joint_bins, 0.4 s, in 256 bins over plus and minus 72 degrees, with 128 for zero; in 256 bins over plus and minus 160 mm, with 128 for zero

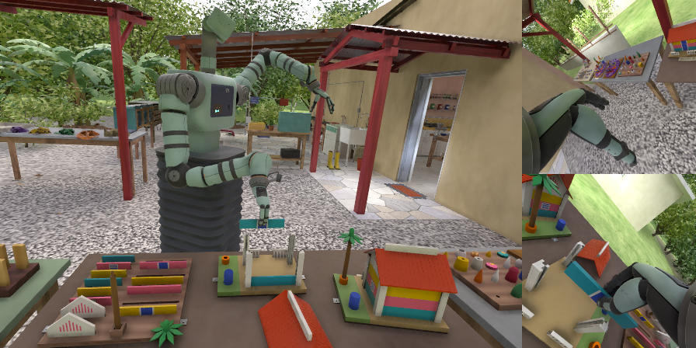R joints 7 12 -14 108 20 -124 114, 398 -282 886, 0 -1 -100, 50 -87 0, 2, tips 13 31 104, 18 45 105, 4 45 105. L joints -12 135 11 114 117 -42 49, 435 355 1230, 0 0 -100, -100 0 0, 81, tips 13 10 103, 18 -89 104, 3 -90 105. Torso joints 367. Base. Camera 679 -1042 1280, -35 90 -27, 92 38 6

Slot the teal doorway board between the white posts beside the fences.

135 128 121 116 128 131 136 0 128 128 128 128 128 128 128 128 128 129 128 128 128 128 128 128 255 128 128 128 128 128 128 128 128 128 128 128 128 128
